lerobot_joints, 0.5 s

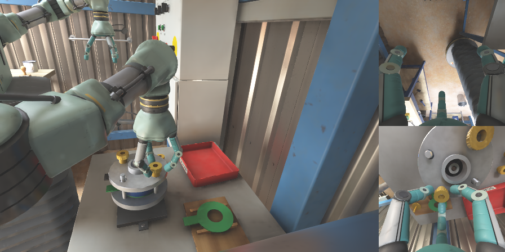R joints 55 73 -48 115 -140 127 147, 394 -413 160, 0 0 -100, 89 45 0, 39, tips 0 -27 146, 24 14 146, -24 14 146. L joints 116 46 -95 109 -109 120 -54, 438 220 329, 0 0 -100, 21 -98 0, 142, tips 0 82 147, 71 -41 147, -71 -41 147. Torso joints 378. Base. Camera 235 -782 462, 51 74 -43, 84 -54 5
{"right_j1.pos": 55.3, "right_j2.pos": 72.7, "right_j3.pos": -48.1, "right_j4.pos": 115.5, "right_j5.pos": -140.4, "right_j6.pos": 126.9, "right_j7.pos": 146.5, "right_grip.pos": 27, "right_thumb_x.pos": 0.0, "right_thumb_y.pos": -27.1, "right_thumb_z.pos": 146.2, "right_index_x.pos": 24.0, "right_index_y.pos": 13.6, "right_index_z.pos": 146.1, "right_middle_x.pos": -23.5, "right_middle_y.pos": 13.8, "right_middle_z.pos": 146.2, "left_j1.pos": 116.2, "left_j2.pos": 45.6, "left_j3.pos": -94.9, "left_j4.pos": 109.4, "left_j5.pos": -108.9, "left_j6.pos": 119.6, "left_j7.pos": -54.2, "left_grip.pos": 100, "left_thumb_x.pos": 0.0, "left_thumb_y.pos": 82.0, "left_thumb_z.pos": 146.6, "left_index_x.pos": 71.1, "left_index_y.pos": -41.0, "left_index_z.pos": 146.5, "left_middle_x.pos": -71.1, "left_middle_y.pos": -41.0, "left_middle_z.pos": 146.5, "t1.pos": 377.9, "forward.pos": 0.0, "left.pos": 0.0, "turn_left.pos": 0.0}

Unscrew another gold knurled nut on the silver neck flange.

{"right_j1.pos": 58.8, "right_j2.pos": 73.5, "right_j3.pos": -52.6, "right_j4.pos": 115.4, "right_j5.pos": -138.1, "right_j6.pos": 124.5, "right_j7.pos": 122.6, "right_grip.pos": 20, "right_thumb_x.pos": 0.0, "right_thumb_y.pos": -24.5, "right_thumb_z.pos": 146.4, "right_index_x.pos": 20.2, "right_index_y.pos": 11.4, "right_index_z.pos": 146.6, "right_middle_x.pos": -17.8, "right_middle_y.pos": 10.7, "right_middle_z.pos": 146.2, "left_j1.pos": 116.2, "left_j2.pos": 45.6, "left_j3.pos": -94.9, "left_j4.pos": 109.3, "left_j5.pos": -108.9, "left_j6.pos": 119.6, "left_j7.pos": -54.3, "left_grip.pos": 100, "left_thumb_x.pos": 0.0, "left_thumb_y.pos": 82.0, "left_thumb_z.pos": 146.6, "left_index_x.pos": 71.1, "left_index_y.pos": -41.0, "left_index_z.pos": 146.5, "left_middle_x.pos": -71.1, "left_middle_y.pos": -41.0, "left_middle_z.pos": 146.5, "t1.pos": 377.9, "forward.pos": 0.1, "left.pos": 0.0, "turn_left.pos": 0.0}
